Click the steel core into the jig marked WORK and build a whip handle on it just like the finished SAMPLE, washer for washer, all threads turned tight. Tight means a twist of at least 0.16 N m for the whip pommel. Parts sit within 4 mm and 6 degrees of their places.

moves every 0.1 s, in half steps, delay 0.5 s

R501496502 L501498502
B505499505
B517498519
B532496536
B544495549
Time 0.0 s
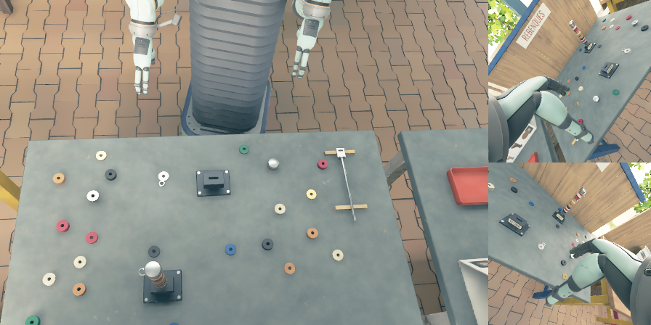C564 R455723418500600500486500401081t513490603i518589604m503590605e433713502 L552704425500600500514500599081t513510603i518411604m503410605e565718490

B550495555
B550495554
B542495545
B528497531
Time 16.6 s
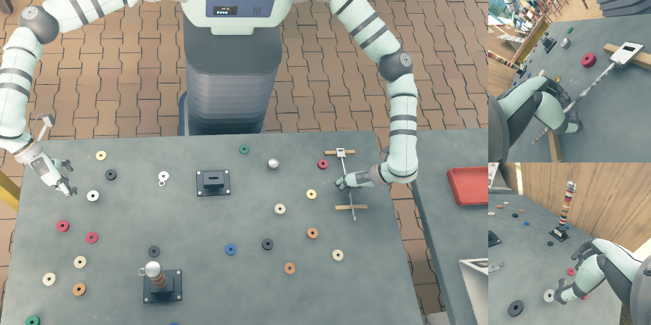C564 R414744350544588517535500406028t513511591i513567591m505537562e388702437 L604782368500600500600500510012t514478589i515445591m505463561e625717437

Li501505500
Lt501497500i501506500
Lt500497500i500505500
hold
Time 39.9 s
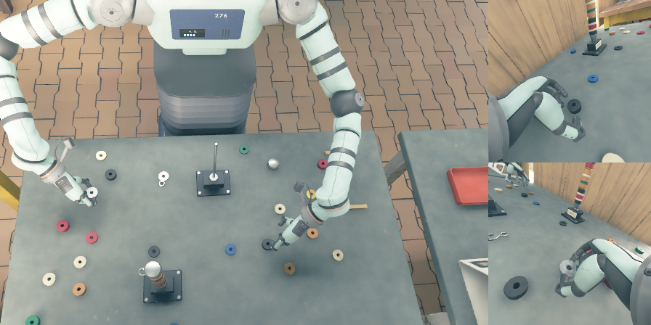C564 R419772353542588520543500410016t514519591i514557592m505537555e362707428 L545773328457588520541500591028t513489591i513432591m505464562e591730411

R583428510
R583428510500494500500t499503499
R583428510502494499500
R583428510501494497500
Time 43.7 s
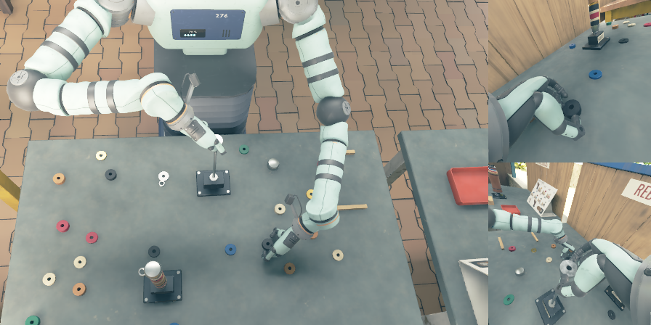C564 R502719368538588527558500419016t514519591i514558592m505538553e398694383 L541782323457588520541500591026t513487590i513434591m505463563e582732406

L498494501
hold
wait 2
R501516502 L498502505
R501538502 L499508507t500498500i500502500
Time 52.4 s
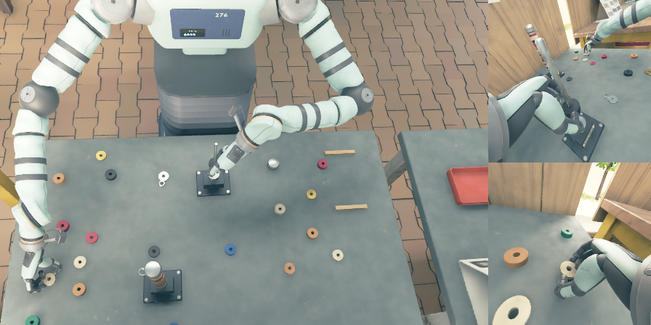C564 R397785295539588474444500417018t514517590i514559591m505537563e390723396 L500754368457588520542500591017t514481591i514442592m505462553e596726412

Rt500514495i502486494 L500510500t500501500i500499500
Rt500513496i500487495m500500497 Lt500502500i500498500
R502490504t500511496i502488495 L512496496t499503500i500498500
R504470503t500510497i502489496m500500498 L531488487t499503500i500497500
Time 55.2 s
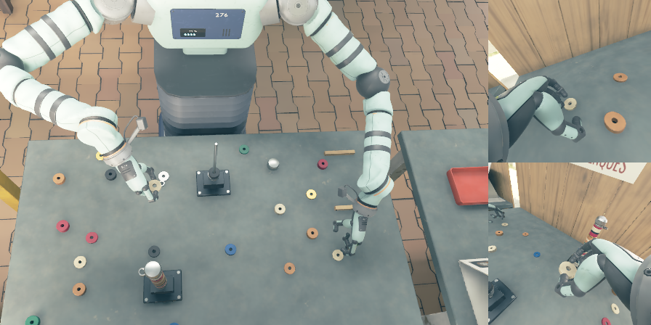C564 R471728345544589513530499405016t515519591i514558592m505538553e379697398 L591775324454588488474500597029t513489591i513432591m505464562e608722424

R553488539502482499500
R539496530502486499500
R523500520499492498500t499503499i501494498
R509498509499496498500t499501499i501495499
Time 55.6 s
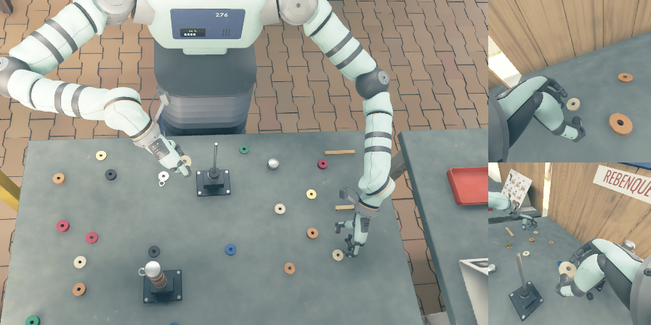C564 R489718359540589523551500414016t515519591i514558592m505538553e388695390 L591775323455588488473500596029t513489591i513432591m505464562e608722424

Ri501496499m500499501
Rm500499502
Rm500499503
hold
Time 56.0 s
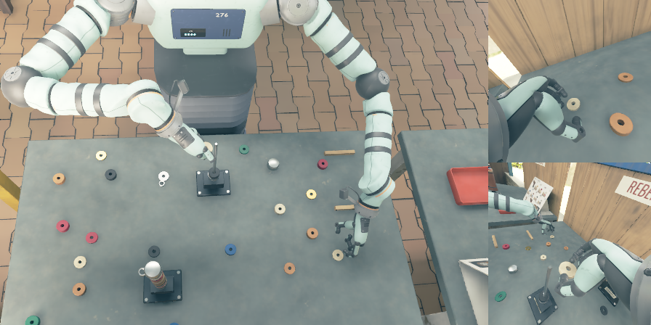C564 R497718364538588527558500418016t515519591i514558592m505538553e395695385 L591775323455588488473500596029t513489591i513432591m505464562e608722424

hold
R495498503 L496494502
hold
hold
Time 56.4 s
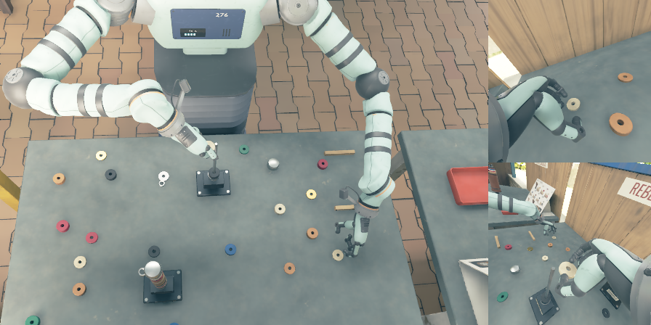C564 R497718364538588527559500419016t514519591i514558592m505537555e395695385 L591775323455588488473500596029t513489591i513432591m505464562e608722424

hold
R506498508
R513498513
R517498516
R519498515
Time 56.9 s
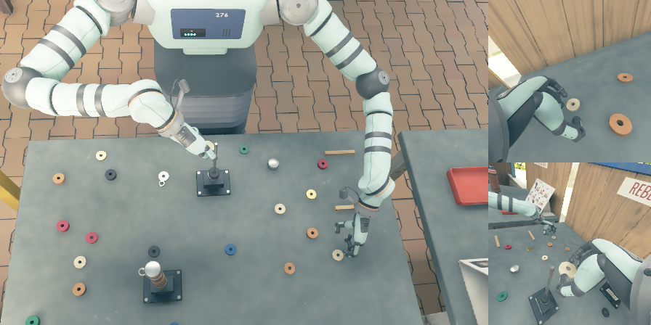C564 R497718364538588527559500419016t514519591i514558592m505537556e394695385 L591775323455588488473500596029t513489591i513432591m505464562e608722424

R515500513
R509502509
R504502507
R501502506
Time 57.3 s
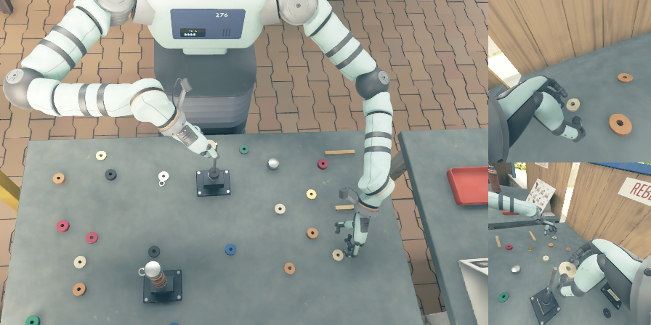C564 R499718366538588527559500419016t514519591i514558592m505537556e396695384 L591775323455588488473500596029t513489591i513432591m505464562e608722424

R500504504
R499508503
R498510501
R498508501
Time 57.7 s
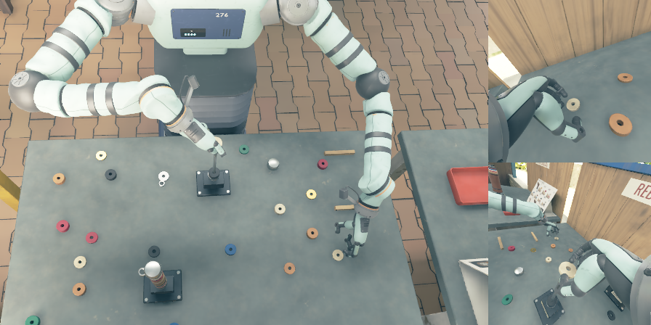C564 R502719368538588527558500419016t514519591i514558592m505537556e398695383 L591775323455588488473500596029t513489591i513432591m505464562e608722424

R499504503
hold
L498496501
R498498501
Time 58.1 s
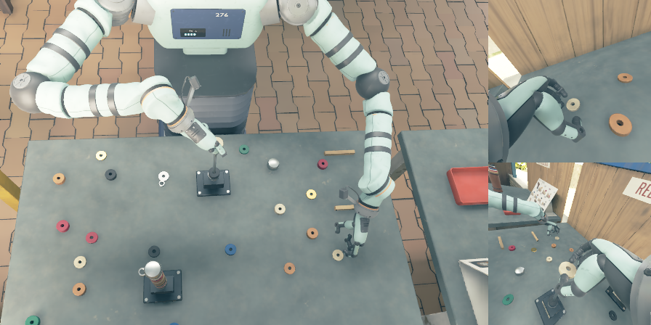C564 R502721368538588527559500419016t514519591i514558592m505537556e399697383 L591775323455588488473500596029t513489591i513432591m505464562e608722424

R498502501t500502500i500496498
R498518501t500501500
R498538501
R500560500
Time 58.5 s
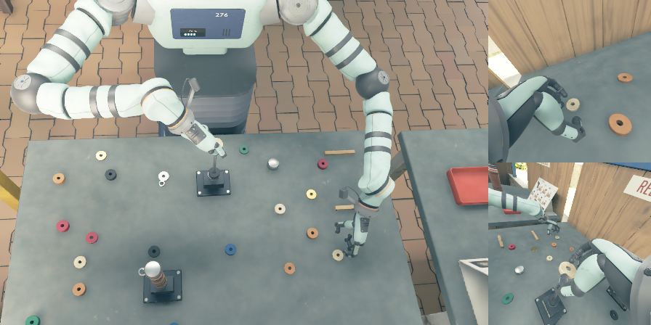C564 R502722368538588527559500419016t514519590i515558592m505537556e399697383 L591775323455588488473500596029t513489591i513432591m505464562e608722424

R498576501i500497499
R499590503
R501594502
R499588503
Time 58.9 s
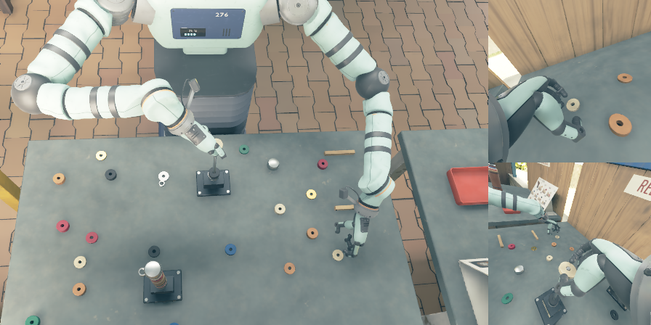C564 R502725368538588527559500419016t515519591i514557592m505537556e398701384 L591775323455588488473500596029t513489591i513432591m505464562e608722424

R498576501
R498558501m500500501
R499542503i500498499
R501528502t500501500i500499500m500500501
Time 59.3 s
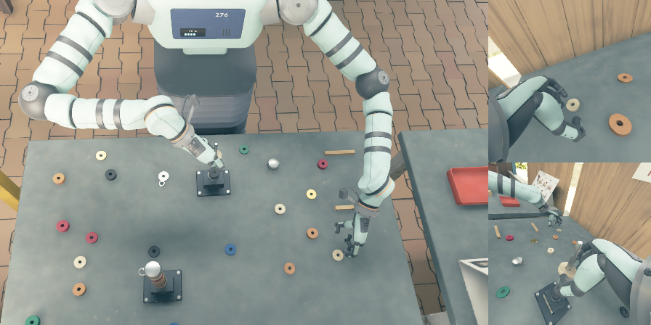C564 R502743368538588528559500419016t515518591i514557592m505537556e398714387 L591775323455588488473500596029t513489591i513432591m505464562e608722424

R500518500t500499500i500501500m500500499
Rt500498500m500500499
R497500499t500498500i500503500
R481492489t499497500i499503500
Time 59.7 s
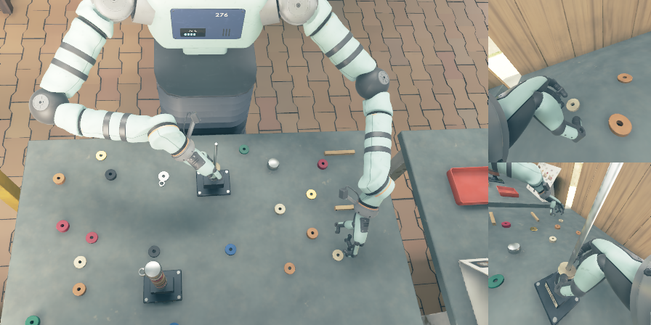C564 R502758368538588528559500419016t515518591i514557592m505537557e398723391 L591775323455588488473500596029t513489591i513432591m505464562e608722424

R462486477t499494500i499507500m500500501
R437486469500502500500t497493500i499508500m500500503
R418490465500504500500t498496499m500500505
R406498468500508500500t498499499
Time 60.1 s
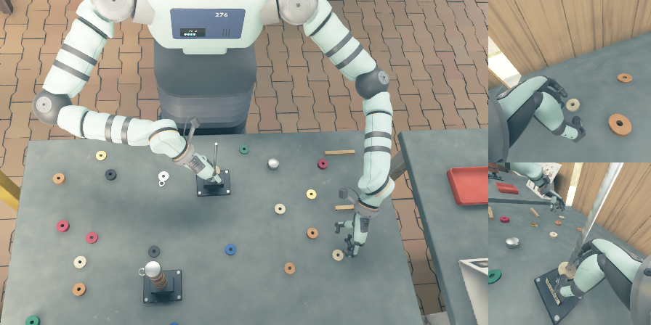C564 R502762368538588527559500419018t515517591i514558592m505537556e399724392 L591775323455588488473500596029t513489591i513432591m505464562e608722424

R401506476500510500500t500501499m500500503
R400510478500510500500m500500502
R400512478500510500500
R400514478500510500500
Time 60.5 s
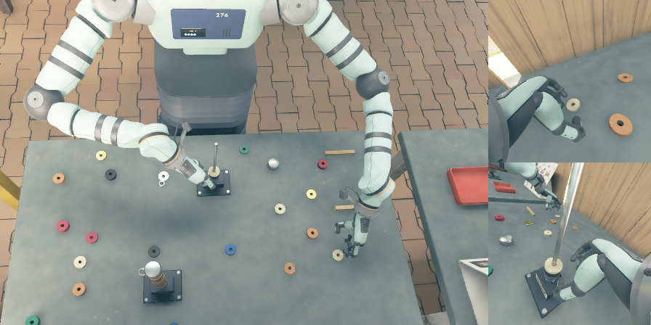C564 R492760362538588527558500418028t513511592i513565592m505537558e389718395 L591775323454588488473500596029t513489591i513432591m505464562e608722424

R400512478500510500500
R398512479501510502500
R398512479501510502500
R400512478500510500500
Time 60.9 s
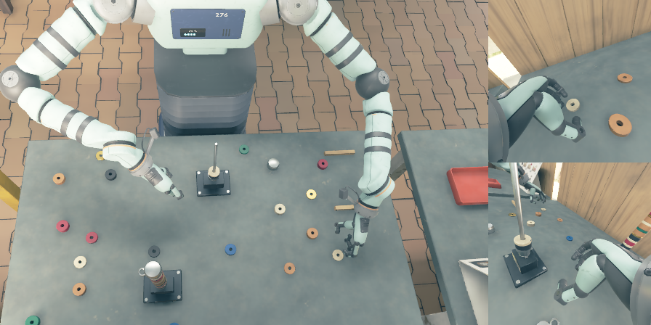C564 R470762356540588524552500414029t513511591i513567592m505536562e376712404 L591775323455588488473500596029t513489591i513432591m505464562e608722424

R400512478500512500500
R401512480500512500500
R401512480500510500500
R402512477498510501500
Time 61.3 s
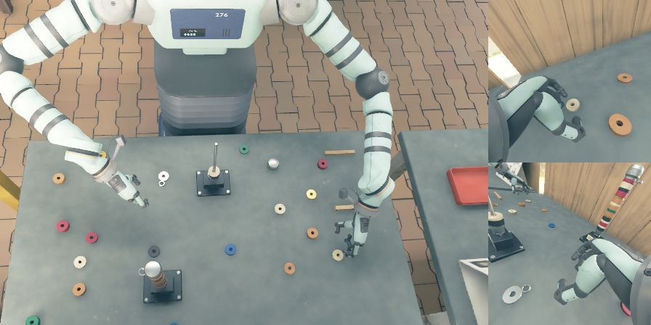C564 R448765350542588521545500411029t513511590i513567592m505537562e368706413 L591775323455588488473500596029t513489591i513432591m505464562e608722424

R402512477498510501500
R405512480500510500500
R415510482501510502500
R433508486501508502500
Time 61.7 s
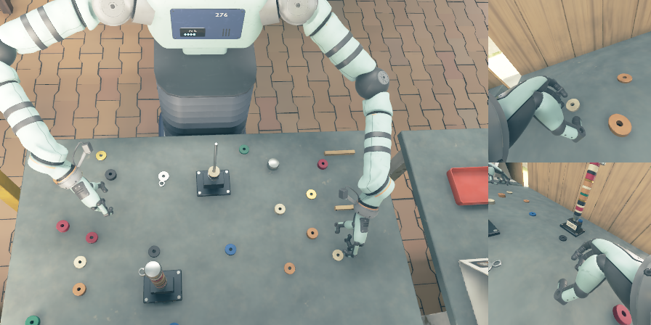C564 R426769345544588518537500407029t513511590i513567592m505537562e365706420 L591775323455588488473500596029t513489591i513432591m505464562e608722424

R454506492
R476500496498502501500
hold
hold
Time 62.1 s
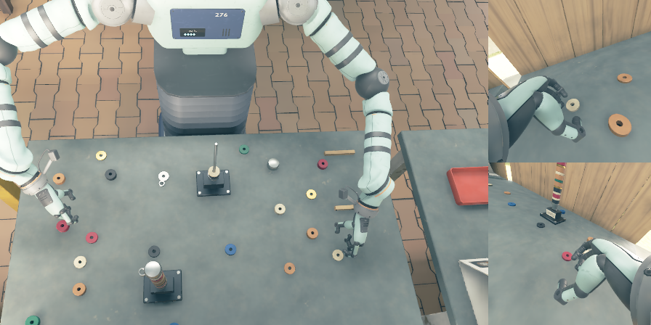C564 R403772339545588514530500404029t513511590i513568592m505537562e364710423 L591775323455588488473500596029t513489591i513432591m505464562e608722424

hold
hold
hold
R503496501
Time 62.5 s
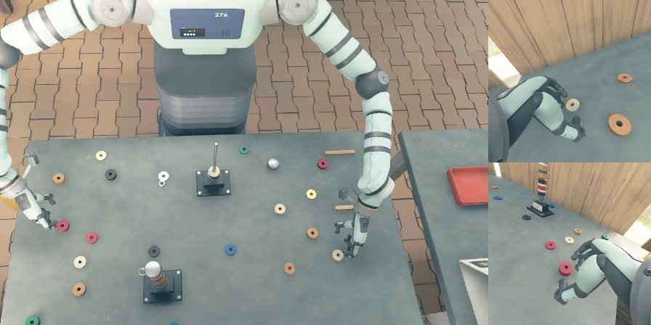C564 R396773337546588513528500404029t513511590i513568592m505537562e365711423 L591775323455588488473500596029t513489591i513432591m505464562e608722424

hold
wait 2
R510510488t500501500i500498499
R516522474t500504500i500495499m500500499
R515526472t500501500i500498500m500500501
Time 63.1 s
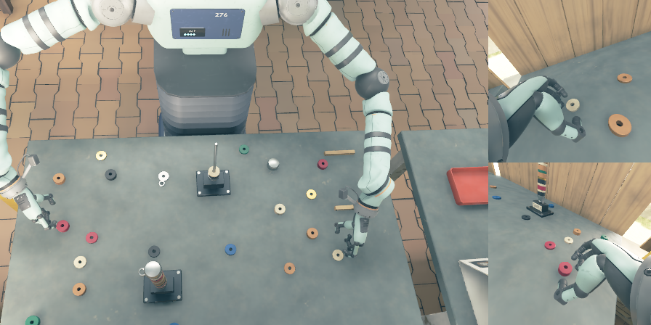C564 R396773337545588513527500404029t513511590i513568592m505537562e365711423 L591775323455588488473500596029t513489591i513432591m505464562e608722424

R513526480t500501500m500500501
R508522489i500502500m500500501
R504518498i500501500
R501510502
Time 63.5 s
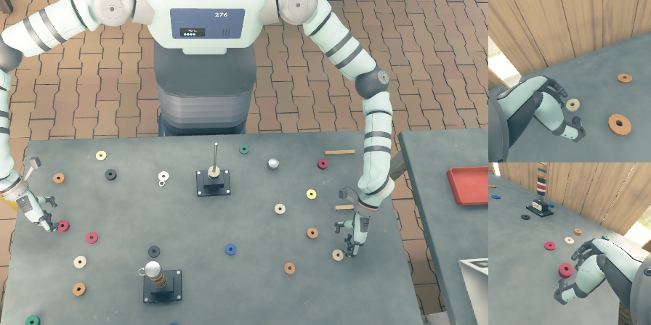C564 R399776333546588513528500404025t513513591i513565591m505537562e367714420 L591775323455588488473500596029t513489591i513432591m505464562e608722424

hold
hold
hold
R499502503
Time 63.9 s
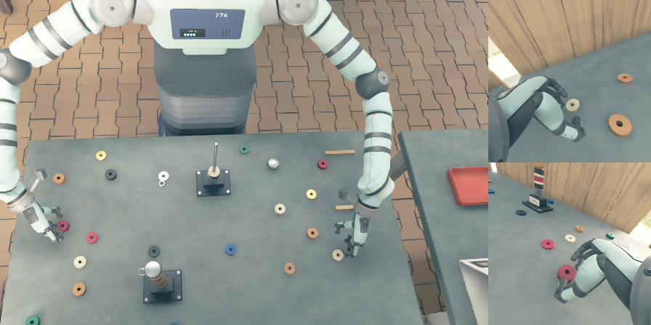C564 R400781331546588513528500404026t513513591i513566591m505536563e371719416 L591775323455588488473500596029t513489591i513432591m505464562e608722424

R499506503t501502500i500497500
R502504504t501505500i500495500
R502500504
Ri501495500
Ri500495500
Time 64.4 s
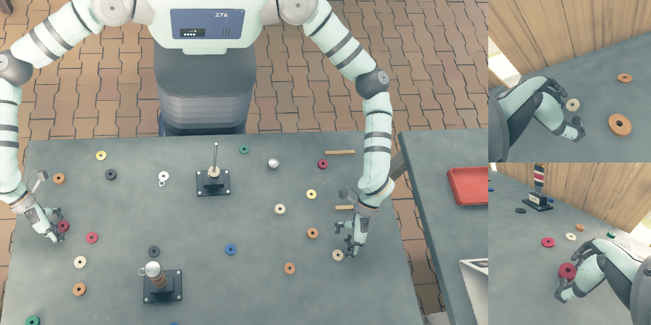C564 R400782331545588513527500404026t513513591i513566591m505536563e371720416 L591775323455588488473500596029t513489591i513432591m505464562e608722424

Rt500501500
Rt500500499i501497499m500500499
Rt501508497i502491496m500500497
Rt501515495i503485493
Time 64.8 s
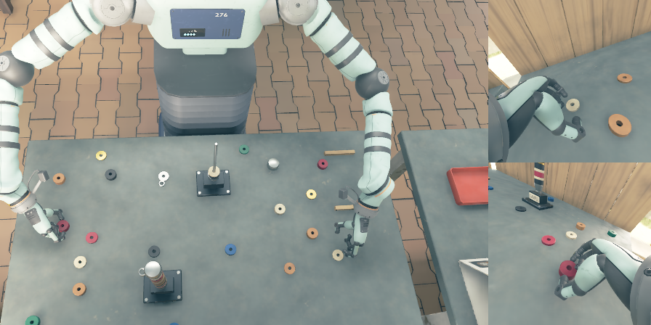C564 R400783331545588513527500404019t514517591i514561591m505536563e371720416 L591775323455588488473500596029t513489591i513432591m505464562e608722424

Rt501516495m500500497
R501494502t501517495i502484493m500500497
R501476502t501515495i502485494e494482496
R504456503t501513495i502486494m500500497
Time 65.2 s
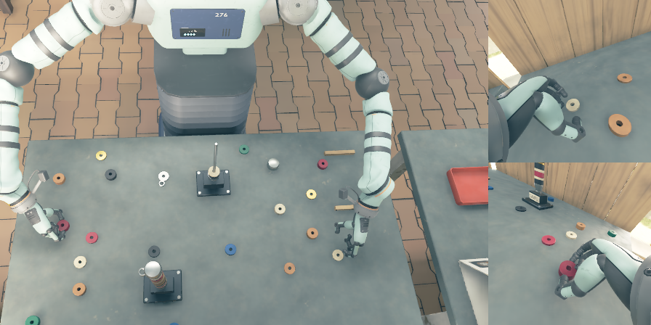C564 R400783331545588513527500404017t514517590i515558591m505537562e371720416 L591775323455588488473500596029t513489591i513432591m505464562e608722424

R514440506t501512496i502488495
R530432512500498500500t501510496i502489495m500500497
R552434519500494500500t501509497i502490496
R572438524500492500500t500508497i501491496m500500498
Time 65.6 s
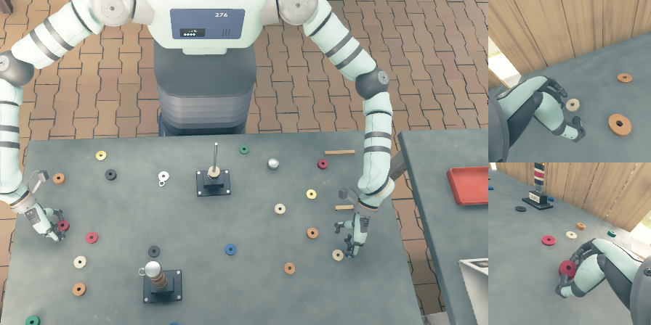C564 R400782331545588513527500404016t514518591i514558592m505537558e371718416 L591775323455588488473500596029t513489591i513432591m505464562e608722424

R582440526502490499500t499507498i501492497m500501498
R585440527502490499500
R588442528499490498500t499506497
R586442529499490498500i501493497
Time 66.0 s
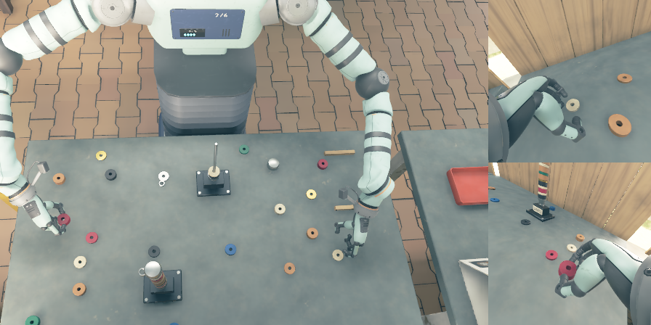C564 R407769333545589513529500404016t515519591i514558592m505537555e366709418 L591775323455588488473500596029t513489591i513432591m505464562e608722424

R585440527502490499500m500500499
R585442527502490499500t500505498e512474474
R585442527499492498500
R585442527499492498500t500506498i501492497
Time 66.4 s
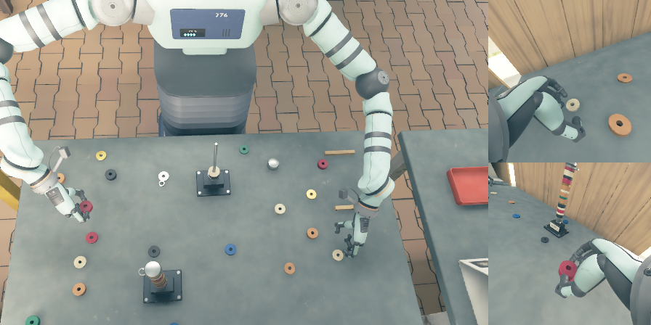C564 R427755340543589516536500407017t514519591i514558592m505538553e365700418 L591775323455588488473500596029t513489591i513432591m505464562e608722424

R583442528502490499500
R583442528502490499500
R583442528499490498500
R583442528499490498500
